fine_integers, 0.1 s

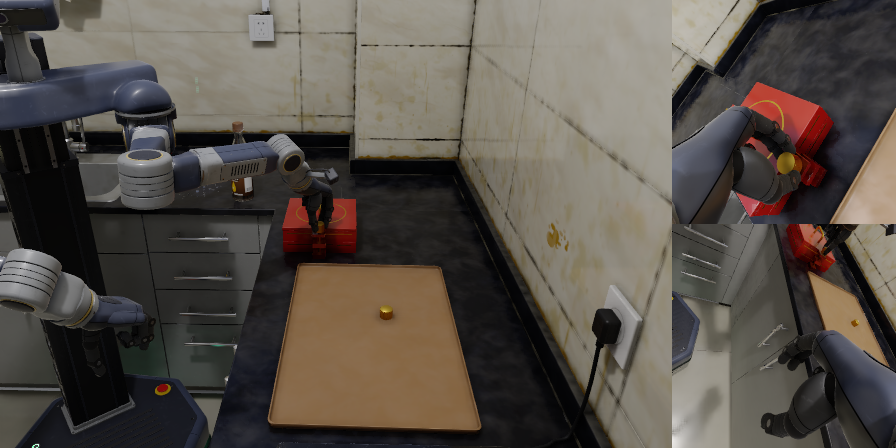R 510 -30 91, -1 0 -100, -34 94 0, 63, tips 15 8 124, 24 85 125, 7 85 125, -10 40 66, -21 39 60. L 316 510 89, 1 -1 -100, 38 -92 1, 18, tips 16 -29 124, 24 -61 125, 6 -62 126, -10 -40 64, -21 -39 57. Base. Camera 1284 -181 684, -71 54 -45, 61 79 0
50972,-3006,9117,5369,-30903,-35,6273,1464,750,12440,2423,8524,12542,656,8524,12533,-961,4043,6626,-2144,3934,5980,31565,51009,8862,30729,6108,62,1754,1618,-2875,12422,2391,-6098,12540,645,-6161,12570,-1021,-4018,6389,-2129,-3937,5730,0,0,0

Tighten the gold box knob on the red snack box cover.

50961,-3007,9074,5367,-30905,-30,6272,1474,799,12444,2416,8462,12547,653,8543,12536,-962,4043,6631,-2125,3936,5952,31522,51013,8904,31322,1655,65,254,1571,-4463,11940,2279,-5297,12241,621,-5266,12135,-1021,-4017,6099,-2054,-4036,5501,3,3,-3
